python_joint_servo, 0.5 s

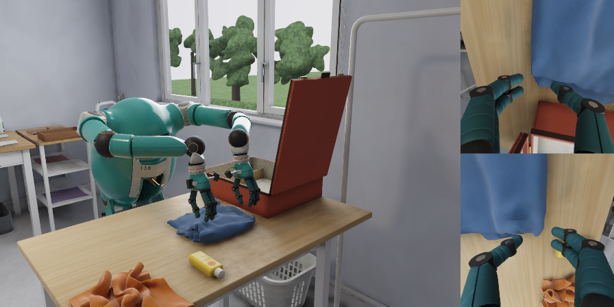R joints 102 39 -70 64 -100 84 -134, 651 -108 104, 16 0 -99, 99 1 16, 46, tips 0 -32 145, 12 31 147, -12 30 147. L joints 106 36 -77 60 -95 80 -133, 657 87 104, 17 0 -98, -98 0 -17, 44, tips 0 31 145, 12 -30 146, -12 -30 146. Torso joints 426. Base. Camera 1625 -822 624, -73 63 -25, 65 76 -1
right.servo_j([1.778, 0.679, -1.223, 1.114, -1.744, 1.462, -2.335])
right.gripper.move(0.046)
right.move_thumb(0.000, -0.032, 0.145)
right.move_index(0.012, 0.031, 0.147)
right.move_middle(-0.012, 0.030, 0.147)
left.servo_j([1.852, 0.631, -1.349, 1.050, -1.662, 1.392, -2.316])
left.gripper.move(0.044)
left.move_thumb(0.000, 0.031, 0.145)
left.move_index(0.012, -0.030, 0.146)
left.move_middle(-0.012, -0.030, 0.146)
torso.move(0.426)
base.move(0.000, 0.000, 0.000)

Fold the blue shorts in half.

right.servo_j([1.784, 0.858, -1.182, 1.508, -1.686, 1.566, -2.118])
right.gripper.move(0.045)
left.servo_j([1.882, 0.812, -1.317, 1.445, -1.618, 1.488, -2.096])
